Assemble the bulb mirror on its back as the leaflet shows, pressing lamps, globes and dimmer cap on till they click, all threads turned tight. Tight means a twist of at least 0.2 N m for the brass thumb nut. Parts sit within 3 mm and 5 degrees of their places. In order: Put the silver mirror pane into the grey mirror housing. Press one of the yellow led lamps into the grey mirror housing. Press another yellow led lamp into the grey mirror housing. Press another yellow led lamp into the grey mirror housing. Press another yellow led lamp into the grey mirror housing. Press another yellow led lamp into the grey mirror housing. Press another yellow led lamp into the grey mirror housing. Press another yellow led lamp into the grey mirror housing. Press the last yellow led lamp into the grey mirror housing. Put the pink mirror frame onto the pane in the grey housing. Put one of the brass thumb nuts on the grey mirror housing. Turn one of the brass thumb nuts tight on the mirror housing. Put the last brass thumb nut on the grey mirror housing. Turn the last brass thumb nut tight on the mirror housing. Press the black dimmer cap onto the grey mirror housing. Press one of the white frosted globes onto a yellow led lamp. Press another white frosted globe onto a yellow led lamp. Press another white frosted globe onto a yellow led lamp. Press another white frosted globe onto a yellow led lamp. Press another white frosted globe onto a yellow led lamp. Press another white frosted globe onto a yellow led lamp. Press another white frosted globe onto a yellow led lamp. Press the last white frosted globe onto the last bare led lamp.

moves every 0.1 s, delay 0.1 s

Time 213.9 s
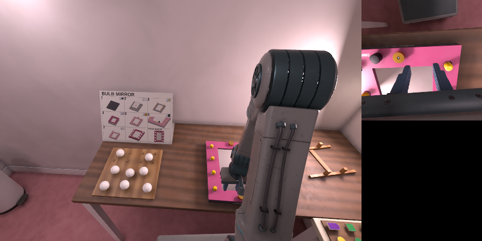C542 R549677336500600499400501503040e542534310

R447500508500498501500
R446500508500497501504
R446501508
R447501506500498500500
R447501505500497500500
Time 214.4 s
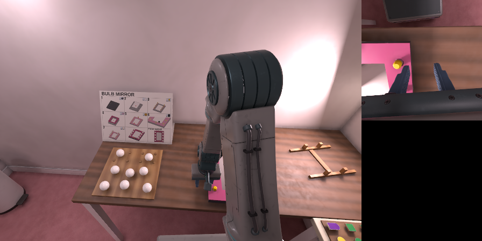C542 R520677340500600499400500499044e524535311

R446501504500497501503
R446502504500498501500
R446502503501498501500
R446502502501498501500
R447502502500498501504
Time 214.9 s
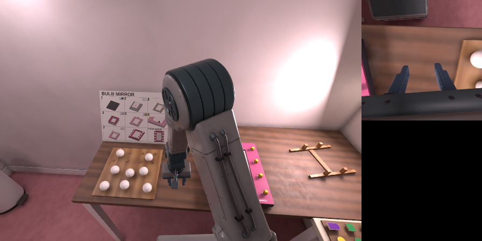C542 R492678342500600500400500494047e506539308

R447502502500497500500
R446503501500497500500
R446503500500498501500
R459502500500498501500
R480500500
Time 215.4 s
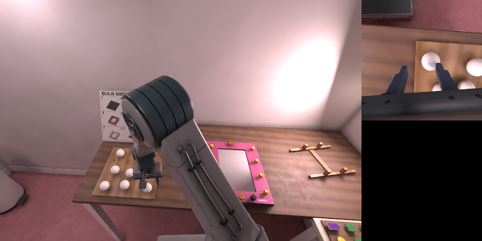C542 R466680343500600499400500491051e490545305

R496500500500500500503
hold
hold
hold
hold
R500513500
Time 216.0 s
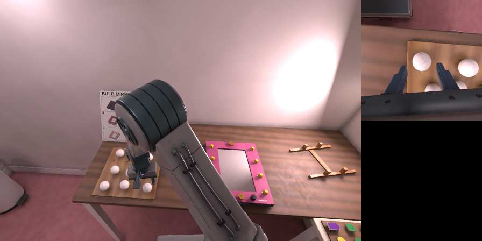C542 R461680343500600499401500490054e487546304

R499526500
R499526501
R500518501
R501510500
hold
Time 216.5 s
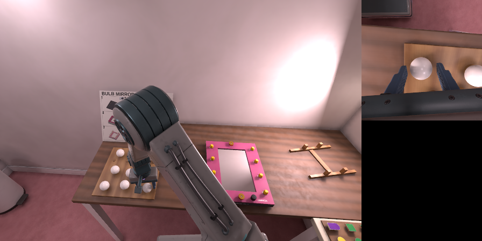C542 R460689343500600499401500490054e483552309

R500501499
R501500499500500500460
R501500500500500500460
R500500500500500500460
hold
